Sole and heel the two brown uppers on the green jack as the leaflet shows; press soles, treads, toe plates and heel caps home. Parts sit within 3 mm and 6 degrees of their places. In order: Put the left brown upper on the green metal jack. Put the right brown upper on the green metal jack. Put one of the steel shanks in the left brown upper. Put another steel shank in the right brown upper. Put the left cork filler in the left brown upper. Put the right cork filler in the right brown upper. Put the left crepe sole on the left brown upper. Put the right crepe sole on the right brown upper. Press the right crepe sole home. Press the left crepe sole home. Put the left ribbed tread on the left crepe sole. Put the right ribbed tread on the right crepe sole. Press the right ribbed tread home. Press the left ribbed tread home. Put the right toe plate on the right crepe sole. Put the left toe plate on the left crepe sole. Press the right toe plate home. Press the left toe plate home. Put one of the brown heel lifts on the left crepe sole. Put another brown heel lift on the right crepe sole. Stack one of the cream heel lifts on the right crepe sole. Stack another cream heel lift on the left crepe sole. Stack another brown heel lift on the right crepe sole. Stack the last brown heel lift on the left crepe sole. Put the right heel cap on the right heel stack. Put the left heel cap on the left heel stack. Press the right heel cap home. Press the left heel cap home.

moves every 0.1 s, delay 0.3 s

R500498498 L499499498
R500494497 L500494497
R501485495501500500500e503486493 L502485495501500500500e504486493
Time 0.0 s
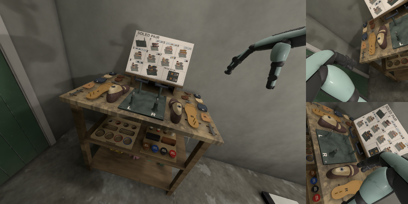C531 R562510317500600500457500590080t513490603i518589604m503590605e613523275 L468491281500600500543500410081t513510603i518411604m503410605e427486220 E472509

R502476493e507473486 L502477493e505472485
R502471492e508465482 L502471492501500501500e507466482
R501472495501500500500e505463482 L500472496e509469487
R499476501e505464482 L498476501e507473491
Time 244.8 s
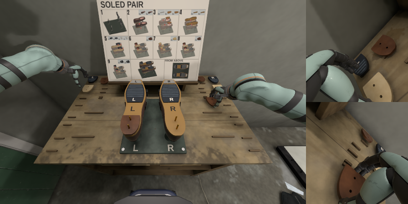C550 R574601335500600499514501599056t513507604i517574605m503576605e622556256 L401591365500600500498500400068t512502604i518421605m503420605e378545270 E500533

hold
R500498499
hold
R500497499 L500497498t501502500i500497500m500497500
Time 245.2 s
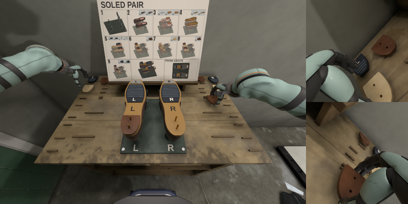C550 R573597335500600499514501599056t513507604i517574605m503576605e622554257 L401591365500600500498500400068t512502604i518421605m503420605e379545270 E500533

R500489499 L500492499
R500479499 L501485498
R499471498499501503500 L505479493500502500500
R498468498499502507500 L509475487500504500500
R497473498498503512500 L513471481500506500500
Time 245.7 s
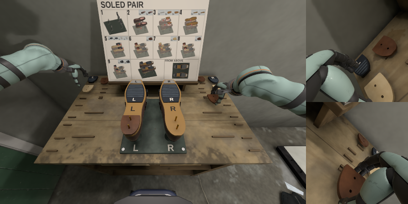C550 R573594335500600499514501599056t513507604i517574605m503576605e622553257 L401589365500600500498500400073t513503604i518418605m503418605e379544270 E500533

R496481498497504515500 L517469476500508500500
R496486498496504517500 L520470473499509500500
R496488497496504518500 L521471472499510500500
R495489497497505518500 L521471471500510499500
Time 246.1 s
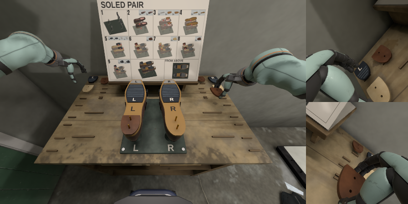C550 R571583335487599497517505598056t513506604i517574605m503576605e622548256 L406578358500600501491501400073t513504604i518418605m503418605e377540266 E500533

R495489497497505517500t500516499i500490500m500495500 L521471471500510499500
R495489497496504517500 L521471471499510500500
R495490497496504518500 L522472471499510500500
R495490497496505518500 L524472473499510499500
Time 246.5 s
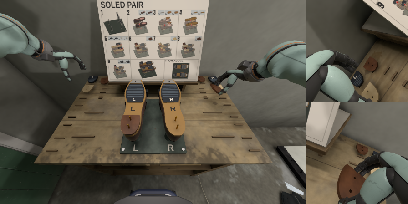C550 R568578334461592494521516596056t513507604i517574605m503576605e623546253 L414566346500600501476501403073t513504604i518418605m503418605e373534260 E500533

R495490497497505518500 L527473476499510497500
R495490497497504518500 L532475482499510495500
R495490497496504517500 L536479488500510493500e507494510
R495490497496504517500 L539483494500510491500e510498517
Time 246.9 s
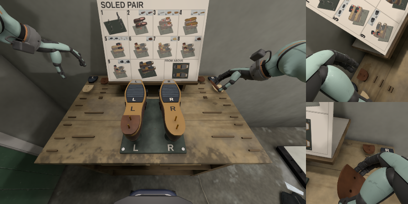C550 R565573333437578492522527594056t512507604i518574605m503577605e625546250 L424554335500600501462501407073t513504604i518418605m503418605e372530256 E500533

R494490497497505518500 L541486499499510490500e512503522
R494490497497505518500 L541488502499509489500e514504524
R494491496496504517500 L541489503500509489500e515505524
R494490496496504517500 L541489503500509489500e516505524
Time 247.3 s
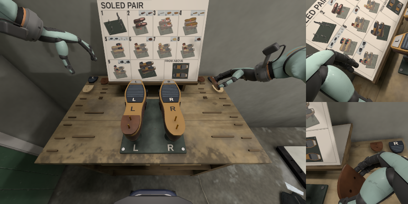C550 R562569332419558493519538591056t512507604i518574605m503577605e626547248 L441546331511599499449505414073t513504604i518418605m503418605e375528260 E500533

R493490496496504518500 L541489502500508489500
R493491496497504518500 L541488503500508490500
R493491496497505518500 L541488503500509490500
R493491496496505518500 L540489503500509489500
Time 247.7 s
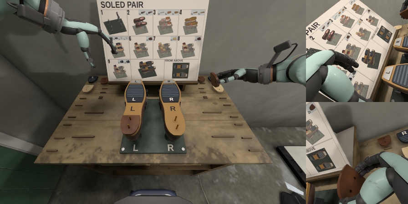C550 R559564331406534497514547587056t512507604i518574605m503577605e627548244 L460541332526596495439513422073t513504604i518418605m503418605e381529269 E500533

R493490496496504517500 L540489502500508489500
R492490496497504517500 L540490503500508489500
R492491496497504518500 L541489503500509489500
R492491496496504518500e499525498 L541489503500509489500
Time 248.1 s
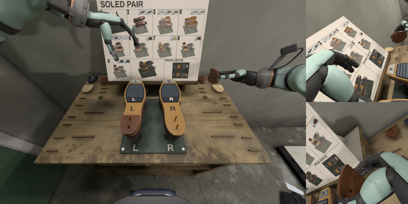C550 R556559330400507503506555583056t512507604i518574605m503577605e628551241 L478536333540591490432522430073t513504604i518418605m503418605e390531279 E500533

R492490496496505517500e497529499 L541489503500508489500
R492490495497505517500e496526500 L541489502500508489500
R491490495497504518500e497520499 L541490502500508489500
R491490496496504518500 L541492502500508489500
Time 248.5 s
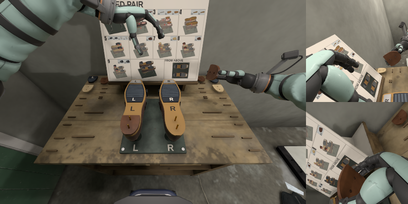C550 R552555329402481510496560580056t512507604i518574605m503577605e628559239 L497532335552584483427533440073t513504604i518418605m503418605e403535288 E500533

R491490496496504517500 L540494501500507490500
R491491496497504517500 L537500498500506492500
R490490496497505518500 L533505496500505494500
R490490496497505517500 L527511494501502496500
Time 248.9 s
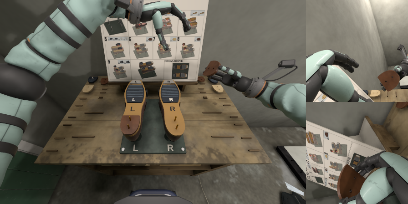C550 R549551329412457518485562577056t512507604i518574605m503577605e627567238 L516529336562575475426544449073t513504604i518418605m503418605e418540295 E500533

R491491496497504515500 L522514492501501498500
R493493496498502511500 L515513492
R495495497498501507500 L509510494
R497496498499501504500 L504505496
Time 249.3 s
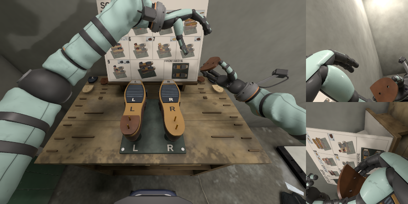C550 R546547328427436526475560576056t512507604i518574605m503577605e625572239 L531532335565570472427550453073t513504604i518418605m503418605e431545298 E500533

hold
hold
hold
hold
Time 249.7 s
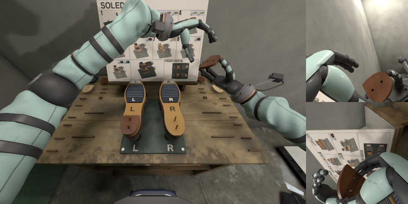C550 R545545327435430529470559575056t512507604i518574605m503577605e625574240 L535536333566570471427550454073t513504604i518418605m503418605e433548298 E500533

hold
R498498499
L498498498
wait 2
L499498499
L500499499
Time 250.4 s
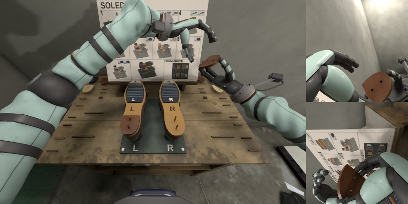C550 R545545327435430529470559575056t512507604i518574605m503577605e625574240 L534536333566570471427550454073t513504604i518418605m503418605e433548298 E500533

L504504497
L509510495499500501500e506501501
L511511494
L510510494
L509509494
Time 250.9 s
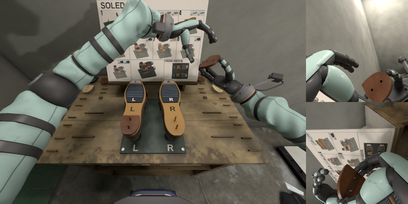C550 R545545327435430529470559575056t512507604i518574605m503577605e625574240 L535537333566570471427550454073t513504604i518418605m503418605e433548298 E500533

L507508495
L504504497
hold
Rt502515499
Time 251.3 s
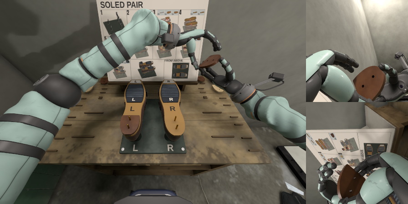C550 R544545327435430529470559575056t512507604i518574605m503577605e625574240 L540542330565570471426549453073t513504604i518418605m503418605e435549298 E500533

hold
Lt500496500i499502500m500503500
L498499498t500494500i499505500m500505500
hold
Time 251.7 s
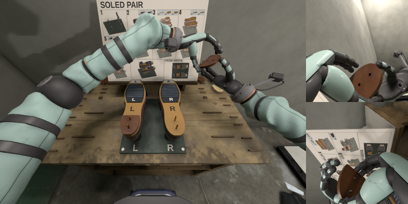C550 R544545327435430529470559575056t512507604i518574605m503577605e625574240 L542544330565570471426549453073t513504604i518418605m503418605e436550298 E500533

L498499498t500495500i500504500m500505500
Lt500494500i500504500m500505500
Li500504500m500505500
Lt500495500i500504500m500505500
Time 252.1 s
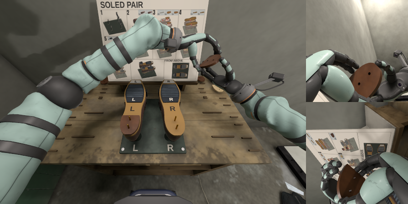C550 R544545327435430529470559575056t513507604i518574605m503576605e625574240 L541544330565570471426549453064t513499604i517422606m503422605e436550298 E500533

Lt500495500i500504500m500505500
Lt500495500i500504500m501500500
Rt500515499 Lt499500500i501500500m500499500
Lt500496500i500502500m500502500
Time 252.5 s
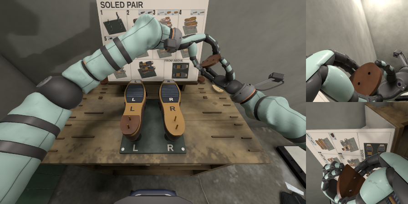C550 R544545327435430529470559575056t513507604i518574605m503576605e625574240 L541544330565570471426549453053t513492604i517427605m503427605e436550298 E500533

Lt500490500i500505500m500505500
Lt501486499i500509500m500507499
hold
Lt501486498i500509499m500507499
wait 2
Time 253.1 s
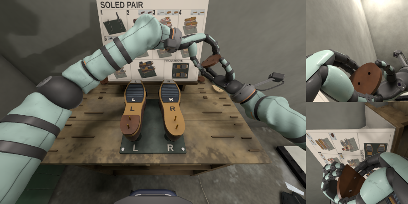C550 R544545327435430529470559575056t513507604i518574605m503576605e625574240 L541544330565570471426549453050t513491605i518429605m503427605e436550298 E500533

Rt500510500i500493500m500497500 Li499508500
Rt500502500i500498500m500499500
Rt500499500i500501500m500501500
Rt500499500i500502500m500502500
Rt500498500i500502500m500502500
Rt500498500i500503500m500503500
Rt500492500i500506500m500506500
Rt500492500i500506500
Rm500502500
hold
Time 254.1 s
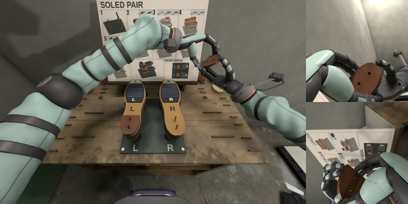C550 R544545327435430529470559575061t513504604i518577605m503579605e625574240 L541544330565570471426549453050t513491604i517428605m503428605e436550298 E500533

hold
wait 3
R501500498
R506506496
R512511494501500499500
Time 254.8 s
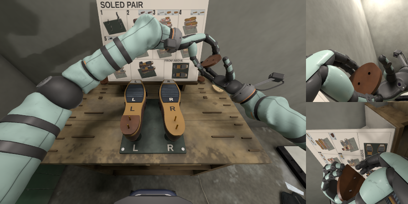C550 R544545327435430529470559575074t513496604i518583605m503583605e625574240 L541544330565570471426549453050t513491604i517428605m503428605e436550298 E500533

R517515495501499496500
R518515498502498492500 L497496499
R516511503504497488500 L491491500501500501500
R512506507505496484500 L486488498502501502500
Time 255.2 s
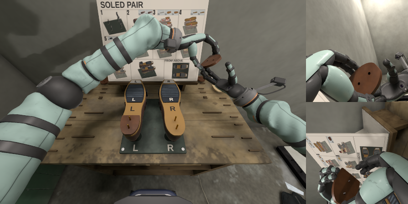C550 R548549326433431528471559575074t513496604i518583605m503583605e624579236 L541544330565570471426549453050t513491604i517428605m503428605e436550298 E500533

R510504509505495483500 L483491490504503505500
R511503509505495483500 L482496481506505509500
R511503509505495483500 L483501472508507512500
R511503509505495483500 L483504468509508514500
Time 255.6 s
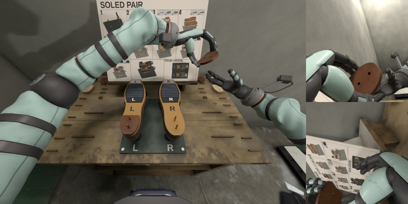C550 R555554328420444521479560577074t513496604i518583605m503583605e623582233 L537541329563572472424548455050t513491604i517428605m503428605e434548298 E500533

R510503509505496483500 L483505466509508514500
R510503509505496483500 L482505466509509514500
R510503509505495483500 L482505466509509515500
R510503510505496483500 L483505466509508515500
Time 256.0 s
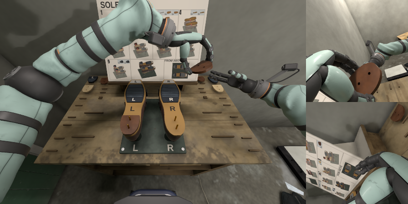C550 R560557332407466511488558580074t513496604i518583605m503583605e624578238 L529543318546586476413538469050t513491604i517428605m503428605e426542297 E500533

R510503509505496482500 L483505465510509515500
R509504509505495482500 L483506465509509514500
R509503509505496483500 L483506466509508514500
R509503509505496483500 L484509469508508514500
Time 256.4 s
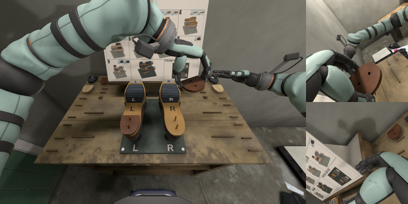C550 R565561336401490502497554584074t513496604i518583605m503583605e624573243 L521546304524596485404521484050t513491604i517428605m503428605e421535295 E500533

R509503509505496483500 L488516475506506510500
R509503509505496483500 L492522484504504506500
R509503509505495482500 L496522493502502503500
R509503509505495482500 L498517498e500508502
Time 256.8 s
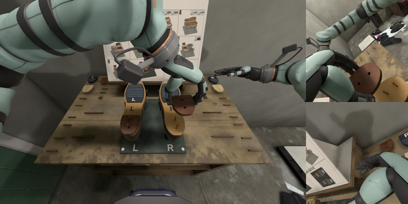C550 R569564340401516495504547588074t513496604i518583605m503583605e623567250 L514551291503600497400503497050t513491604i517428605m503428605e419527293 E500533

R508504508505496483500 L499508499e501504501
R508503508505496483500 L499501498e500501500
R508502508505496483500 Le501500500
R508503508505495483500
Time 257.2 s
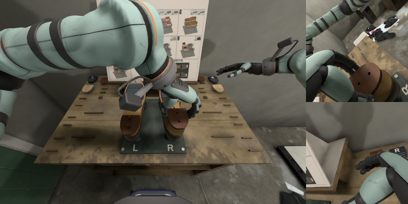C550 R574567345410542490509539592074t513496604i518583605m503583605e621562255 L513560288499600500400499500050t513491604i517428605m503428605e418529293 E500533

R508504509505495483500
R507504509505496483500
R507504508505496483500
R508504507505495482500
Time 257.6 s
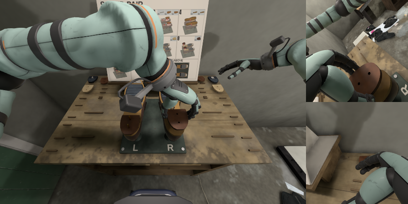C550 R579570349424564488511530595074t513496604i518583605m503583605e619559261 L513560288499600500400499500050t513491604i517428605m503428605e418528293 E500533

R507504508505495482500
R507504508505496483500
R507504508506496483500
R507504508506495483500
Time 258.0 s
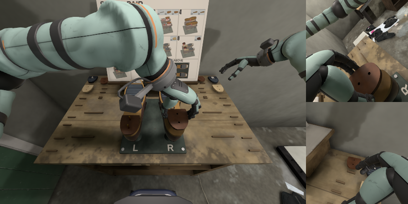C550 R583573353445583489510520597074t513496604i518583605m503583605e616557265 L513560288499600500400499500050t513491604i517428605m503428605e418528293 E500533

R507505508505495483500
R507505508505495483500
R507505507505495483500
R507508507505496483500
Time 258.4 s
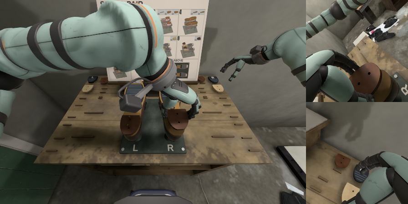C550 R588576357468595493507510599074t513496604i518583605m503583605e614556268 L513560288499600500400499500050t513491604i517428605m503428605e418528293 E500533

R506517506504497486500
R504524504503497490500
R501523501
R500517499501500498500
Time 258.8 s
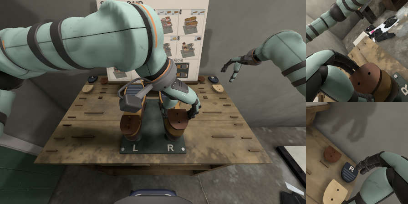C550 R592581361493600498502502600074t513496604i518583605m503583605e612557270 L513560288499600500400499500050t513491604i517428605m503428605e418528293 E500533

R499507498
hold
hold
hold
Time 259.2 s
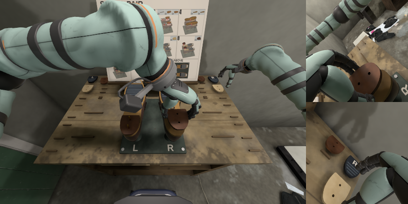C550 R593590362500600500500500600074t513496604i518583605m503583605e612562269 L513560288499600500400499500050t513491604i517428605m503428605e418528293 E500533

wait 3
L500499499
hold
hold
R499507499t500502500i500499500m500499500 L498501499
R498516499 L498504500499501500500
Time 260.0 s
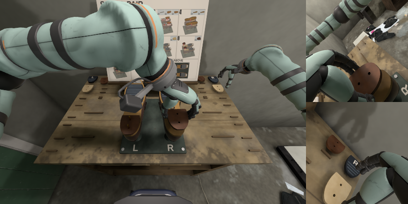C550 R593590362500600500500500600074t513496604i518583605m503583605e612562269 L513560288499600500400499500050t513491604i517428605m503428605e418528293 E500533

R498520499t500507501i500496501m500497500 L498505500
R499520499t500501500i500499500m500499500 L499503499
R499516499500500501500t500506500i500496500m500498500 L499501499
R499512499t500499499i500500499
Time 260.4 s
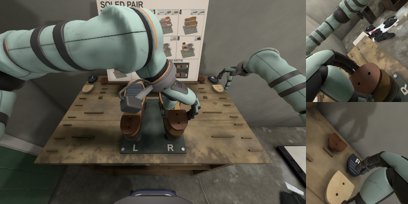C550 R593594362500600500500500600072t513497604i518582605m503582605e612564268 L513561288499600499400499500050t513491604i517428605m503428605e418529293 E500533

R499506499t500502500i500499500m500498500
Rt500497500i500501500m500499500
hold
hold
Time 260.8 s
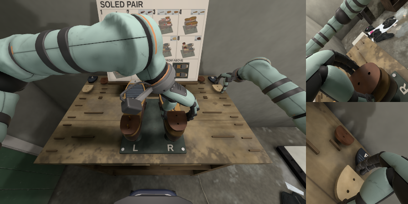C550 R593602362499600500500500600065t513502605i518578606m503580605e612567267 L513563288499600499400499501050t513491604i517428605m503428605e418530294 E500533

Rt500503500i500498500m500497500 L499503499
Rt500504500i500496500m500495500 L499508498
Rt500504500m500495500 L499509498t499486499
Rt500504500i500496500m500495500 L499508499
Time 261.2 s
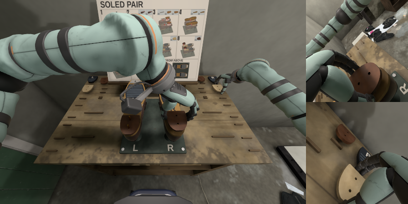C550 R593603362499600500500500600067t513499605i518579606m503579605e612568267 L513563288499600499400499501050t513491604i517428605m503428605e418530294 E500533

Rt500504500i500496500m500495500 L499504499
Rt500504500i500496500m500495500
Rt500499500i500496500m500501500 L499499499
Rt500504500i500499500m500499500
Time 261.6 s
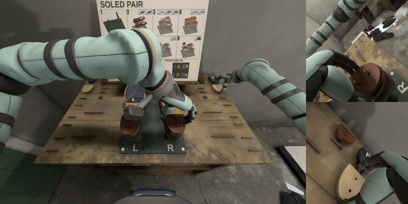C550 R593603362499600500500500600058t513503605i518575606m503574605e612568267 L513567288499600499400499501050t513491605i517428605m503428605e418533294 E500533

Rt500510500i500496500m500498500 Lt500490499i500506500m501505500
Rt500516500i500493500m500495500 Lt500496500i500502500m500502500
Lt500501500i500499500m500499500
Rt500515499i500491500m500493499 Lt500501500i500499500m500499500
Lt500502500i500498500m500498500
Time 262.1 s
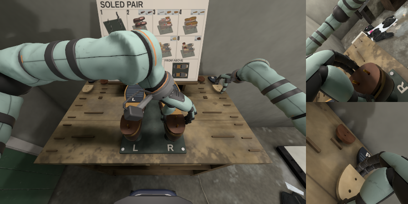C550 R593603362499600500500500600057t513504605i518573605m503573605e612568267 L513567288499600499400499501050t512491605i517428605m503427605e417533294 E500533

Rt501514499 Lt500502500i500498500m500497500
Lt500507500i500494500m500494500
Lt500508500i500494500
Li500496500m500497500
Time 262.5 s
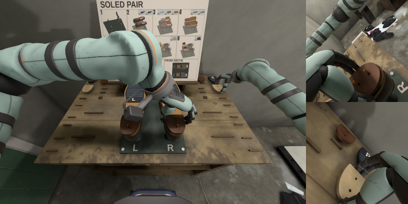C550 R593603362499600500500500600055t513505605i518573606m503573605e612568267 L513567288499600499400499501054t513493605i518427605m503426605e417533294 E500533

hold
hold
hold
hold
